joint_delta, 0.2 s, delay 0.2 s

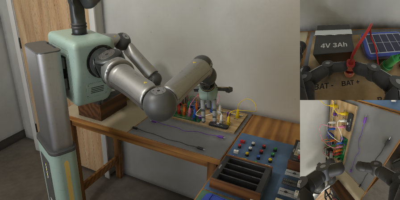R joints 111 101 -103 130 -53 8 -102, 478 -349 283, 55 44 -71, -48 -52 -70, 16, tips 0 -18 129, 23 102 130, 0 16 131, -23 102 129. L joints 84 13 -129 85 -44 -61 -96, 692 136 48, 83 21 -51, 25 -97 0, 6, tips 0 13 129, 23 -78 145, 0 -11 131, -23 -77 145. Torso joints 778. Base. Camera -449 -1267 849, 51 76 -40, 82 -56 -3

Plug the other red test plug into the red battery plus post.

R500501501500499501500499t500500500i500501499m500500500r500500500 L494499501504495495504494t500481487i500500500m500530474r500500500 B500500500
